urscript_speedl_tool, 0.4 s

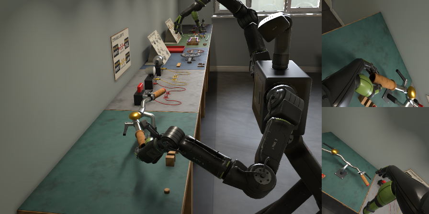R 126 248 1599, 0 100 0, -99 0 12, 96, tips 15 -12 123, 21 106 124, 4 106 125, -13 107 122, -28 104 102. L -89 596 1092, -17 20 96, 62 -74 26, 25, tips 16 -26 124, 24 -68 125, 6 -66 125, -10 -43 56, -22 -42 51. Base. Camera 765, -1 37 93, 100 4 0

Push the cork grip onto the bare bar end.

speedl(in_tool([0.001, 0.001, 0.000, 0.00, 0.00, 0.00]), a=5) # right
rq_move(0) # right
set_thumb([0.000, 0.000, 0.000]) # right
set_index([0.000, 0.000, 0.000]) # right
set_middle([0.000, 0.000, 0.000]) # right
set_ring([0.000, 0.000, 0.000]) # right
set_little([0.000, 0.000, 0.000]) # right
speedl(in_tool([0.006, 0.006, 0.043, 0.00, 0.00, 0.00]), a=5) # left
rq_move(227) # left
set_thumb([-0.003, 0.018, 0.010]) # left
set_index([0.001, -0.010, 0.004]) # left
set_middle([0.001, -0.011, 0.004]) # left
set_ring([0.000, 0.000, 0.000]) # left
set_little([0.000, 0.000, 0.000]) # left
set_base([0.000, 0.000, 0.000])
